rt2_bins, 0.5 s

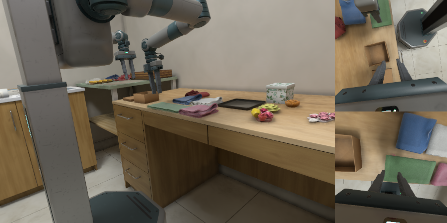R 448 105 814, 0 -12 -99, 0 -99 12, 45. L 416 338 900, 0 -21 -98, -100 0 0, 40. Base. Camera -209 -832 962, 59 77 -23, 78 -62 -9

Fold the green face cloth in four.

0 127 133 99 128 128 128 164 128 128 128 128 128 128 176 128 128 128
